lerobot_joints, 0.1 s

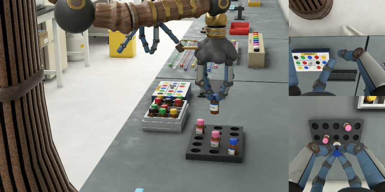R joints 51 42 -80 88 41 -95 -12, 681 -272 169, 1 0 -100, 75 66 0, 17, tips 0 -19 178, 19 0 178, 0 18 178, -18 -1 178. L joints 72 80 -136 128 49 -63 22, 398 320 174, 1 0 -100, -65 76 0, 12, tips 0 16 179, 146 0 158, 0 -16 179, -146 0 158. Torso joints 666. Camera 676 -1697 625, -14 94 -31, 99 14 -2
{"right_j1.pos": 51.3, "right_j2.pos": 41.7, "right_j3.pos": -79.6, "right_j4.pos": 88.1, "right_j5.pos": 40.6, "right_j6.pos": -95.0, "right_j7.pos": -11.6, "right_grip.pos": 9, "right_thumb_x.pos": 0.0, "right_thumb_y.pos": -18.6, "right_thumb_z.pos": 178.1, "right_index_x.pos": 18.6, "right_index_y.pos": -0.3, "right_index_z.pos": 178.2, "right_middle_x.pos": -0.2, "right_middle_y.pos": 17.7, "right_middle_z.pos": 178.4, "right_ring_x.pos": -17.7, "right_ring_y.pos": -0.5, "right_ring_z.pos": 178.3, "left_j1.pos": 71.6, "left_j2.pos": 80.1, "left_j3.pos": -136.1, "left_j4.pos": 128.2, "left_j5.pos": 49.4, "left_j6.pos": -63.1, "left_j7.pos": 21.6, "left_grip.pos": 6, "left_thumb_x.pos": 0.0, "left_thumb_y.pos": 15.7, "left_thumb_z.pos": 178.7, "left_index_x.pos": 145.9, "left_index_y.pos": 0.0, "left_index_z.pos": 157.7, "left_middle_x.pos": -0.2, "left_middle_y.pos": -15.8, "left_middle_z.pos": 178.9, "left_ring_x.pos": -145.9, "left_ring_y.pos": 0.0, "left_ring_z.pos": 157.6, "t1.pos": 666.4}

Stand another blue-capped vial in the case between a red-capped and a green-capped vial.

{"right_j1.pos": 53.5, "right_j2.pos": 38.5, "right_j3.pos": -82.8, "right_j4.pos": 94.7, "right_j5.pos": 38.5, "right_j6.pos": -98.2, "right_j7.pos": -7.4, "right_grip.pos": 1, "right_thumb_x.pos": 0.0, "right_thumb_y.pos": -7.9, "right_thumb_z.pos": 172.3, "right_index_x.pos": 2.3, "right_index_y.pos": 0.0, "right_index_z.pos": 168.8, "right_middle_x.pos": -0.3, "right_middle_y.pos": 1.2, "right_middle_z.pos": 168.8, "right_ring_x.pos": -1.1, "right_ring_y.pos": -0.3, "right_ring_z.pos": 168.6, "left_j1.pos": 71.5, "left_j2.pos": 80.1, "left_j3.pos": -136.1, "left_j4.pos": 128.2, "left_j5.pos": 49.4, "left_j6.pos": -63.1, "left_j7.pos": 21.6, "left_grip.pos": 6, "left_thumb_x.pos": 0.0, "left_thumb_y.pos": 15.7, "left_thumb_z.pos": 178.2, "left_index_x.pos": 145.8, "left_index_y.pos": 0.0, "left_index_z.pos": 157.7, "left_middle_x.pos": -0.3, "left_middle_y.pos": -16.3, "left_middle_z.pos": 178.8, "left_ring_x.pos": -145.6, "left_ring_y.pos": 0.0, "left_ring_z.pos": 157.9, "t1.pos": 666.3}
